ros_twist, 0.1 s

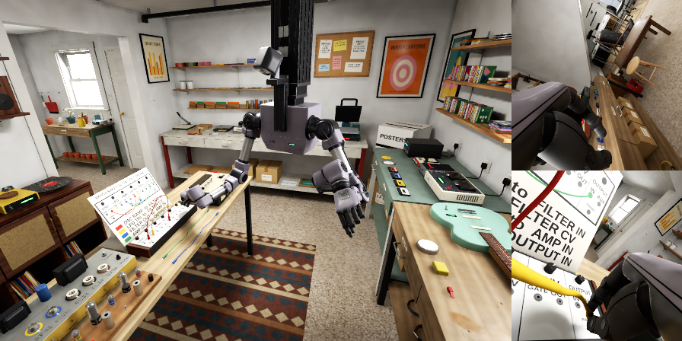R 400 -492 912, -17 -31 -94, -21 -92 34, 0, tips 11 38 124, 21 55 126, 5 44 64, -12 42 57, -28 40 52. L 487 497 1170, 12 50 -86, -93 -24 -27, 7, tips 15 -31 124, 22 -62 126, 5 -44 74, -11 -40 66, -27 -38 60. Base. Camera 1214 646 1678, -74 -55 -38, -58 81 -3

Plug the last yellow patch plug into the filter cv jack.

right_twist: {linear: {x: 0.066, y: -0.013, z: 0.015}, angular: {x: 0.33, y: -1.02, z: 0.16}}
right_gripper: {position: 0.000}
right_thumb: {thumb_x: 0.000, thumb_y: 0.000, thumb_z: 0.000}
right_index: {index_x: 0.000, index_y: 0.000, index_z: 0.000}
right_middle: {middle_x: 0.000, middle_y: 0.000, middle_z: 0.000}
right_ring: {ring_x: 0.000, ring_y: 0.000, ring_z: 0.000}
right_little: {little_x: 0.000, little_y: 0.000, little_z: 0.000}
left_twist: {linear: {x: 0.000, y: 0.000, z: 0.000}, angular: {x: 0.00, y: 0.00, z: 0.00}}
left_gripper: {position: 0.006}
left_thumb: {thumb_x: 0.000, thumb_y: 0.000, thumb_z: 0.000}
left_index: {index_x: 0.000, index_y: 0.000, index_z: 0.000}
left_middle: {middle_x: 0.000, middle_y: 0.000, middle_z: 0.000}
left_ring: {ring_x: 0.000, ring_y: 0.000, ring_z: 0.000}
left_little: {little_x: 0.000, little_y: 0.000, little_z: 0.000}
cmd_vel: {linear: {x: 0.000, y: 0.000}, angular: {z: 0.00}}
